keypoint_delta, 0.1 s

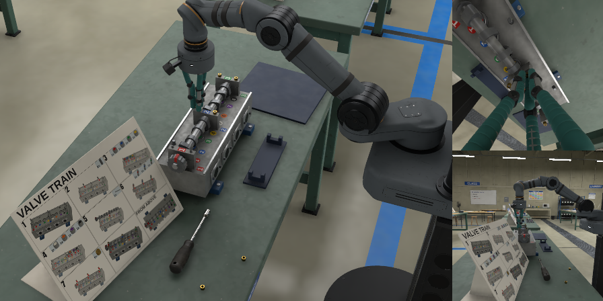R -76 1144 1507, 0 100 0, -98 0 21, 8. Base. Camera 1320, 0 66 75, 100 -1 0

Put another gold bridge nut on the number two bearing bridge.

R500501500487500493513500507
